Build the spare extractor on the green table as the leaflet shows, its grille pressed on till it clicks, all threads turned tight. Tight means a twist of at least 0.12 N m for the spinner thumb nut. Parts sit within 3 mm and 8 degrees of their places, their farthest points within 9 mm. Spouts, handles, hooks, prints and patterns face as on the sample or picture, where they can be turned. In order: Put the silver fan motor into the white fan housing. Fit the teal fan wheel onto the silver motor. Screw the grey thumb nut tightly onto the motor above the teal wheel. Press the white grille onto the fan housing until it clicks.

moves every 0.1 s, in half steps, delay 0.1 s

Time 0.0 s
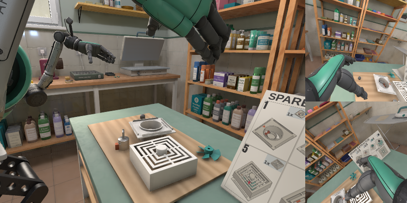C517 R512493328513553584594519473096t515488623i521606624m504606625r487607622l472604602e447540276 L439509453558562448427512433096t515512623i521394624m504394625r487393622l472396602e348555458

hold
Rm500498500
Ri498500500m500481499r500489501l500498501
Ri496500500m500456485r500458494l502476507
Ri495500500m502446462r502437467l506446496
Rm502461457r503452448l507440467
Ri498500500m502484471l505464455
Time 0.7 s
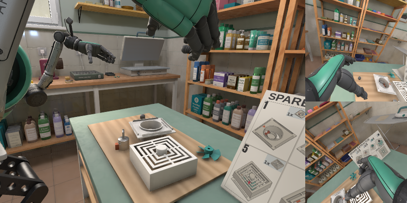C517 R512493328513553584594519473075t515488623i516605624m505551598r489548600l476560604e447540276 L439509453558562448427512432096t515512623i521394624m504394625r487393622l472396602e348555458

Rl501491467
Rm500499494l500501485
Ri500499500m500500495r500500495
R498502501500498500500t500506502i500494502l500501497
R497506505498496500500t500511501i500489501
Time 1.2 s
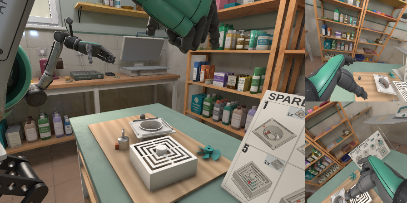C517 R512493328513553584594519473071t515488623i515604624m506543575r490540568l479538560e447540276 L439509453558562448427512432096t515512623i521394624m504394625r487393622l472396602e348555458

R492514515494488501500t500511501i500485501
R488524524489480502500t500511500i500489500
R482534531485474501500t500511500i500490500
R479542536484468500500t500511500i500496500
R476544540482466498500t500504500i500496500
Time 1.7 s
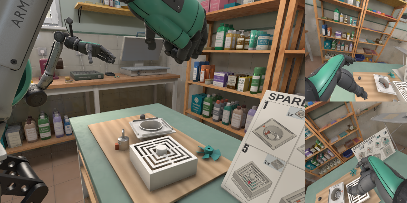C517 R508499333500560580597518486043t515506625i515585626m506543574r490540566l478539559e447540276 L440509453558562448427512432096t515512623i521394624m504394625r487393622l472396602e348555458

R476546542482464498500t500503500i500496500
R475546543482464496500t500503500
R475546543482464496500
R475544543483464494500i500497500
R473544543483464494500t500509499i500489499m500500498r500501498l501500499
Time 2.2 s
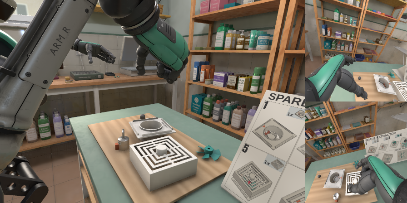C517 R501512343479572566598515515035t515512625i515581626m506543574r490540566l478539559e446542277 L440509453558562448427512432096t515512623i521394624m504394625r487393622l472396602e348555458

R473546543483466492500t500501500i500498500m500501500r500501500l501500500e495496495
R473546545483466492500i500504500m500500501r500500501
R473546545484464490500l500500501
R473546543486464489500
R473546543487464487500
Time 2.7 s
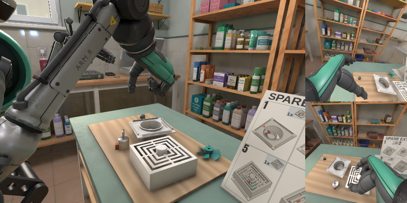C517 R494524353467582546590512543033t515514625i515580625m506543574r490540566l479539560e446541276 L439509453558562448427512432096t515512623i521394624m504394625r487393622l472396602e348555458

R473546543487466487500
R473546545489466487500
R471546544489466487500
R471546544489464485500
R471546543492464484500
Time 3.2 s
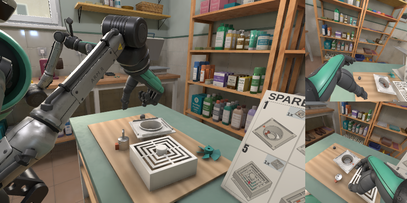C517 R486537364466590526573509567033t515513625i515580625m506543574r490540566l479539560e447540277 L440509453558562448427512432096t515512623i521394624m504394625r487393622l472396602e348555458

R471546543494464484500
R469546542494466484500e511484498
R469546542494466482500
R470548540494466482500
R473546537497470485500
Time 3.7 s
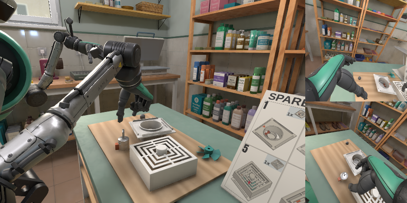C517 R479549374474596510550505587033t515513625i515580625m506543574r490540566l479539560e450537277 L440509453558562448427512432096t515512623i521394624m504394625r487393622l472396602e349555458

R476544531499474487500
R482534523500480490500
R488520516500488492500
R494510507501494496500
hold
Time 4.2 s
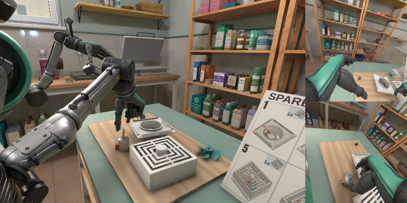C517 R475558380482598504533502594033t515513625i515580625m506543574r490540566l479539560e453534278 L440509453558562448427512432096t515512623i521394624m504394625r487393622l472396602e349555458

R500500500500500500500
hold
hold
R500504500
R500512500
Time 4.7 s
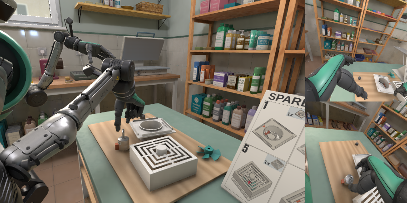C517 R474558380482598504533502594033t515513625i515580625m506543574r490540566l479539560e453534278 L440509453558562448427512432096t515512623i521394624m504394625r487393622l472396602e349555458

R500526500
R498538501
R498542501
R498540501e493498496
R500534500
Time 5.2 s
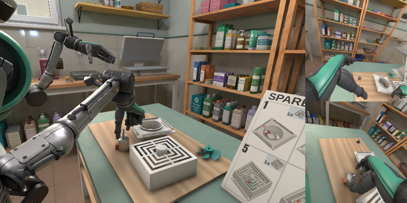C517 R474566381482598504533502594033t515513625i515580625m506543574r490540566l479539560e451535277 L440509453558562448427512432096t515512623i521394624m504394625r487393622l472396602e349555458

R498530500
R498520500
R500512500
hold
R500502500
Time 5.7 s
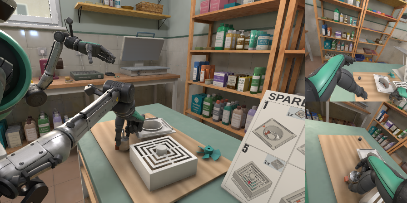C517 R474572381482598504533502594033t515513625i515580625m506543574r490540566l479539560e450535276 L440509453558562448427512432096t515512623i521394624m504394625r487393622l472396602e348555458

hold
Rt500506500i500495500
hold
Rt500506500i500495500
Rt500505500i500495500
Rt500504500i500495500
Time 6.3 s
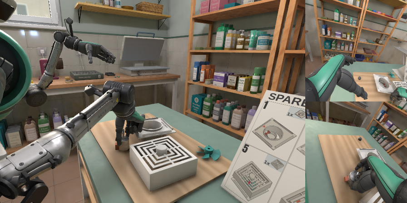C517 R474572381482598504533502594025t515519625i515575626m506543574r490540566l479539560e450535276 L440509453558562448427512432096t515512623i521394624m504394625r487393622l472396602e348555458

Rt500499500i500495500
Ri500495500
Rt500503499i500498499
Rt500509499i500494499m500500498r500500498l500500499
Ri500495499m500500497r500500497l500500497
R500496500t500507499m500500497r500500497
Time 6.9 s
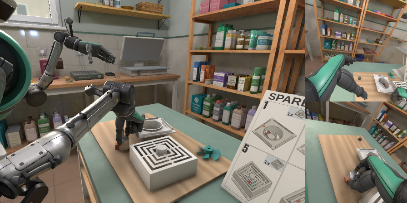C517 R474572381482598504533502594020t515521625i515570625m506543573r490540565l479539559e450535276 L440509453558562448427512432096t515512623i521394624m504394625r487393622l472396602e348555458

R500488500i500494499m500500497r500500497l501500497
R500476500m500500497r500500497
R500460500i501493499m500500497r500500497l500501498
R500458500t500507499m500500497r500500497l500500498
R498466500t500508498i501491498m500500497l500501498
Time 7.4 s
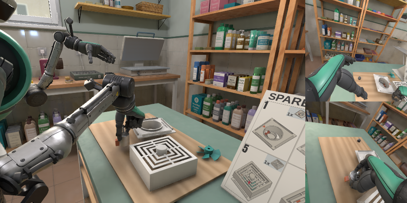C517 R474567381482598504533502594020t515522625i515570626m506544568r490540561l479540555e450535276 L440509453558562448427512432096t515512623i521394624m504394625r487393622l472396602e348555458

R500480500t501510498i501490497m500500497r500501498l500501498
Rt501511498i501489497m500500497r500501498l500501498
R500496500t502513497i502488497m500501498l500501498
Rm500501498r499501498
Rt501513497m500501499
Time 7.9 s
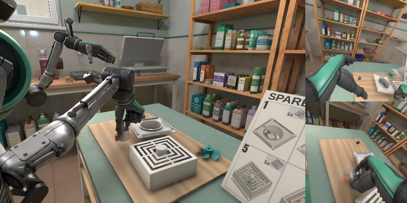C517 R474563381482598504533502594020t515522624i515569625m506544564r491541557l478541552e451535277 L440509453558562448427512432096t515512623i521394624m504394625r487393622l472396602e348555458

Rr499501499
Rr500502499
hold
hold
R500488500
R500476500
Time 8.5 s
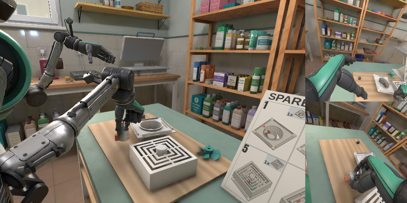C517 R474563381482598504533502594020t515522624i516569625m506545563r490543556l478542551e451535277 L440509453558562448427512432096t515512623i521394624m504394625r487393622l472396602e348555458

R501460502500496500500
R503450503500492500500
R508454508500484500500
R512468511500476500500
R517484516500468500500
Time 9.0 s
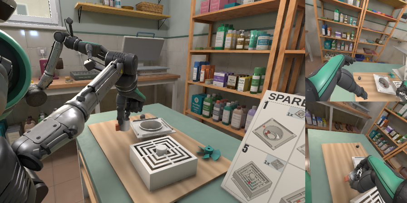C517 R475554382482598503525502597020t515522624i516569625m506545563r490543556l478542551e456532279 L440509453558562448427512432096t515512623i521394624m504394625r487393622l472396602e348555458

R519494517500464500500
R521498517500460502500
R519498517501460502500
R518498519502460500500
R518500519502462499500
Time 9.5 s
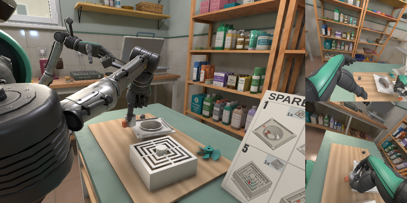C517 R480552386481598497492502600020t515522624i516569625m506545563r490543556l478542551e465521285 L440509453558562448427512432096t515512623i521394624m504394625r487393622l472396602e348555458

R519500517500462500500
R519498517500462500500
R521498517500462500500
R519498517502462500500e526440555
R519498517502462500500e523450559
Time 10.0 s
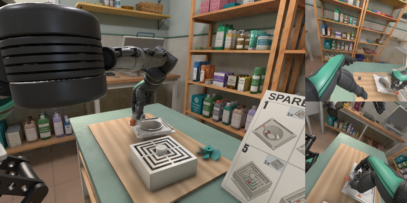C517 R485553390483598490460502591020t515522624i516569625m506545563r490543556l478542551e473502295 L440509453558562448427512432096t515512623i521394624m504394625r487393622l472396602e348555458

R519498517502460500500e522460563
R518498519500460498500t502513498
R518500519500462498500
R518498519500462500500
R519498517500462500500
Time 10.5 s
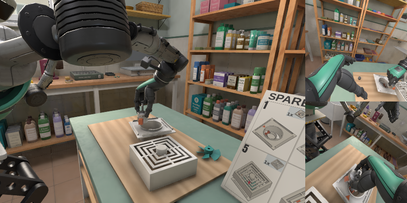C517 R490553394487598486431501572020t515522625i516569625m506545563r490543556l478542551e479492311 L440509453558562448427512432096t515512623i521394624m504394625r487393622l472396602e348555458

R517498516500462500500
R517498516500462500500
R517498516500462500500
R517500516500462500500
R515506514500468500500
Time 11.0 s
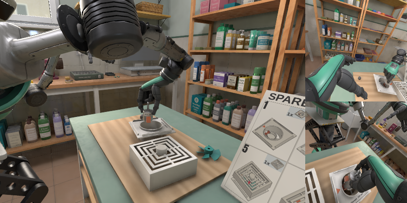C517 R495552399492598483411501545020t516522625i516569625m506545563r490543556l478542551e481489328 L440509453558562448427512432096t515512623i521394624m504394625r487393622l472396602e348555458

R512510511500474500500
R509516506500482500500
R505516503500488500500
R503514503500494500500
R501508502500496498500
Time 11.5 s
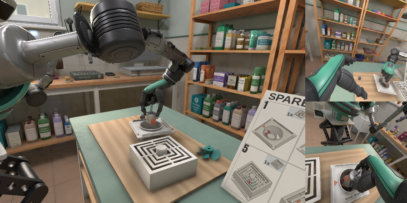C517 R498556401495598482404500528020t516522625i516569625m506545563r490543556l478542551e481491339 L440509453558562448427512432096t515512623i521394624m504394625r487393622l472396602e348555458

hold
hold
hold
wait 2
R499502498
R497506497498500500500
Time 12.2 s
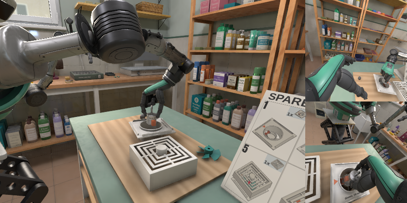C517 R498557401496598482404501527020t516522625i516569625m506545563r490543556l478542551e481492339 L440509453558562448427512432096t515512623i521394624m504394625r487393622l472396602e348555458

R497514497
R497520497
R499526498
R499528498
R498522500
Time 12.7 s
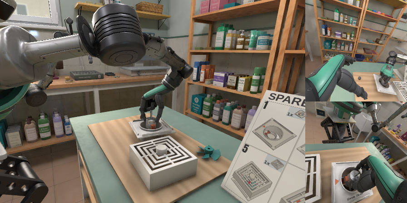C517 R497562400496598481404501527020t516522625i516569625m506545563r490543556l478542551e482493339 L440509453558562448427512432096t515512623i521394624m504394625r487393622l472396602e348555458

R498512500
R498504500 L498498500
hold
hold
R500498500
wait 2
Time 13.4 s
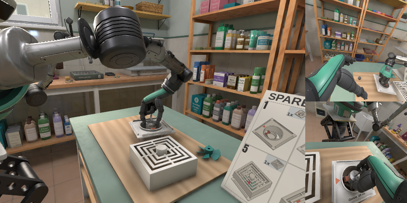C517 R497565400496598481404501527020t516522625i516569625m506545563r490543556l478542551e482494340 L440509453558562448427512432096t515512623i521394624m504394625r487393622l472396602e348555458

hold
R500500500499500498500
R500502500
R500506502
R500510502
R500516500
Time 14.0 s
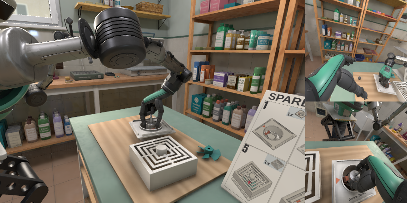C517 R497566401497598480404502527020t516522625i516569625m506545563r490543556l478542551e482494340 L439509453558562448427512432096t515512623i521394624m504394625r487393622l472396602e348555458

R500518500
R500516500
R500512500500500498500
hold
hold
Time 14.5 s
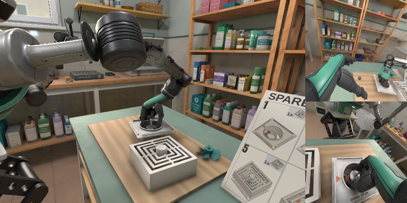C517 R498570401497598480404503527020t516522625i516569625m506545563r490543556l478542551e482496341 L440509453558562448427512432096t515512623i521394624m504394625r487393622l472396602e348555458

hold
Rt500507499i500494499
Rt500501500i500499500
Rt500499500i500501500
Rt500499500i500502500
R498498500t500498500i500502500
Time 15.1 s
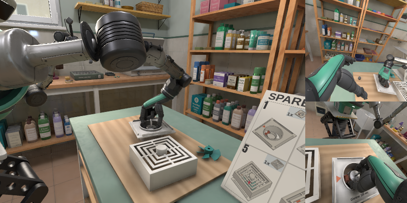C517 R498570401498598481404503527023t515520625i515571625m506545563r490543556l478542551e482496341 L439509453558562448427512432096t515512623i521394624m504394625r487393622l472396602e348555458

R498496500t500498500i500503500
R500492500t500498500i500502500
R500486500
R500476500m500500501r500499501l500500501
R498464500m500499505r500498504
R500452498i500501500m500498507r500499503l501498505
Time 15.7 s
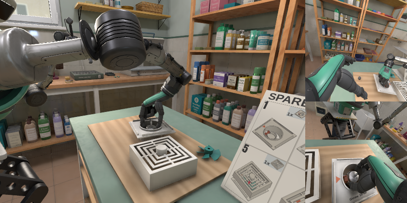C517 R498567401498598481404503527026t515518625i515574625m506545563r490543556l478542551e482495340 L439509453558562448427512432096t515512623i521394624m504394625r487393622l472396602e348555458

R503448497502502500500t500501500m500499507r500499506l500499503
R510452492504506499500m500500506l501497504
R517460488509512498500r500500503l501498503
R529472480514518495500r500500502
R539484472518524494500r500500502
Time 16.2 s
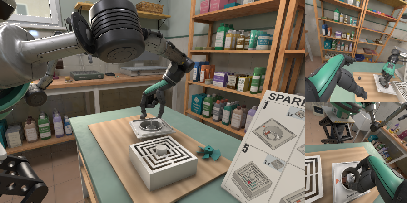C517 R499556399498599484405503531025t515519625i515575625m506543573r490541563l479538557e482491335 L439509454558562448427512432096t515512623i521394624m504394625r487393622l472396602e348555458

R545494467520526492500m500500501l500501501
R547498466521528491500r500500502
R547498466521530489500r500499501l500501501
R547498466520530486500l500500501
R547498466520530486500
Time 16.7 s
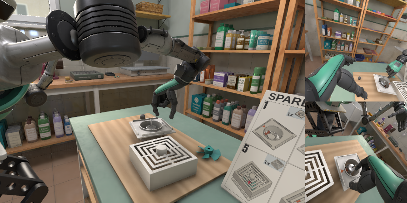C517 R511554393503600501415502553025t515519625i515575625m506543574r490541566l479539559e481493319 L440509453558562448427512433096t515512623i521394624m504394625r487393622l472396602e348555458

R547500466520528486500
R547500466518528484500
R547500468516530483500
R547500468517530481500
R547500468515530481500
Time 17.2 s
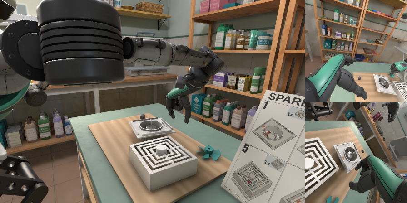C517 R524554385518597515432502573025t515519625i515575625m506543574r490540566l479539559e477500303 L439509453558562448427512433096t515512623i521394624m504394625r487393622l472396602e348555458

R547500468515528481500
R546500470513528480500
R544506471511528480500
R541512473511528480500
R537528476509524481500
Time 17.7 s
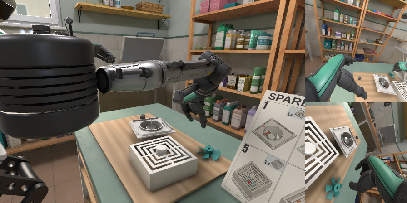C517 R536554377539590519453501588025t515519625i515575625m506543574r490540566l479539559e471509291 L439509453558562448427512433096t515512623i521394624m504394625r487393622l472396602e348555458

R532542479506520485500
R522552485505514489500
R517550490504510491500
R510538492501506494500
R507522496501504496500
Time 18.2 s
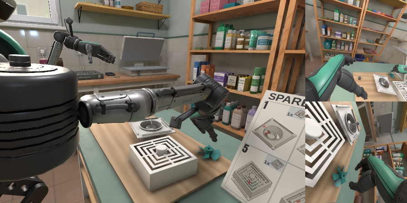C517 R544564372552584517468501595025t515519625i515575625m506543574r490540566l479539559e468515287 L439509453558562448427512432096t515512623i521394624m504394625r487393622l472396602e348555458

R502510499
hold
hold
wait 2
R500504500
R498512500
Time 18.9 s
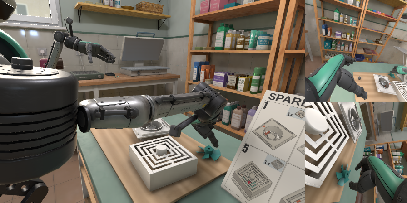C517 R545567372554583517469501595025t515519625i515575625m506543574r490540566l479539559e468515287 L439509453558562448427512432096t515512623i521394624m504394625r487393622l472396602e348555458

R498522501
R498530501
R498532501500500502500
R498528500
R500518500
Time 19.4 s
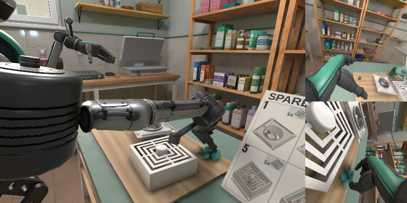C517 R545573372553583516469501595025t515519625i515575625m506543574r490540566l479539559e468515288 L439509453558562448427512432096t515512623i521394624m504394625r487393622l472396602e348555458

R500512500
hold
hold
hold
R498500500t500506500i500495500
hold
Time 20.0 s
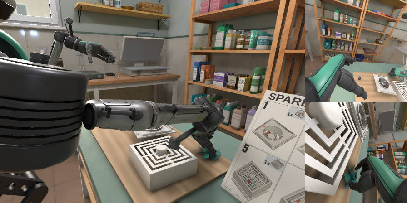C517 R545576372553583516469501595025t515519625i515575625m506543574r490540566l479539559e469514288 L439509453558562448427512432096t515512623i521394624m504394625r487393622l472396602e348555458

Rt500506500i500495500
Rt500506500i500495500
Rt500505500i500495500
Rt500506500i500495500
Rt500503499i500498499
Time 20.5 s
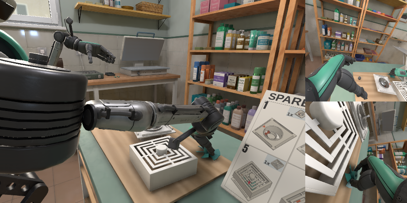C517 R545576372553583516469501595013t515527625i515568626m506543574r490540566l479539559e469514288 L439509453558562448427512432096t515512623i521394624m504394625r487393622l472396602e348555458

Rt500507498i500493498m500500498r500500499l500500499
Rt500510497i501489497m500500497r500500497l501500497
Rm500500497
R500494500t501511497i502489497m500500497r500500497l501501497
R500488500m500500497r500500497
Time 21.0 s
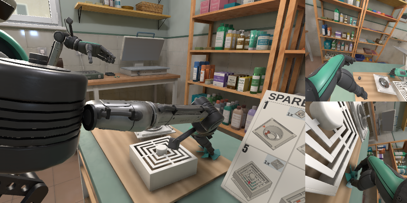C517 R545576372553583516469501595011t515529625i515566625m506543572r490540563l479539557e469514288 L439509453558562448427512432096t515512623i521394624m504394625r487393622l472396602e348555458

R500476500m500500497r500500497l500501498
R500462500i501488497m500500497r500500497l500500498
R500458500t500512497m500500497r500500497l500500498
R500468500m500500497l500501498
R500482500t500510498i501491498m500500497r500501498l500501498
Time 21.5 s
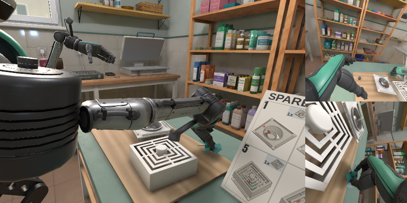C517 R545570372553583517469501595010t515530624i515566625m506544567r490540559l479540553e468515287 L439509453558562448427512432096t515512623i521394624m504394625r487393622l472396602e348555458

R500492500t501506499i501494499m500501498
Rt501505499i501495499m500501500r499502500l500501500
Rm500500501l500500501
Rm500500502r500501501l500500502
Rr500500501
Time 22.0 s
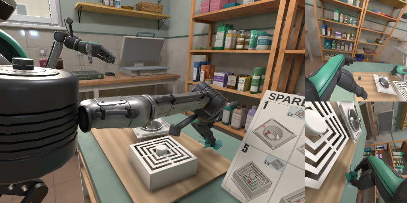C517 R545567372553583516469501595011t515529625i515566625m507544565r490542558l478541553e468515287 L439509453558562448427512432096t515512623i521394624m504394625r487393622l472396602e348555458

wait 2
R498490500
R498478500
R498456501
R493440504
R476438515500502498500
